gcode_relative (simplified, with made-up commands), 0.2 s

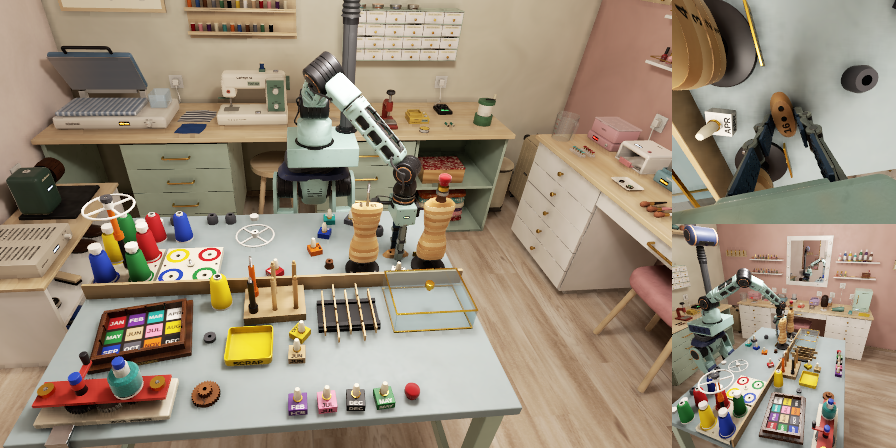R 505 237 883, 0 0 -100, -100 -5 0, 37. Base. Camera 1508 -73 1683, -82 9 -57, 9 100 3

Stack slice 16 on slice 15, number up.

G91 G1 X0.0 Y0.0 Z0.0 A0.0 B0.0 C0.0 S31.8
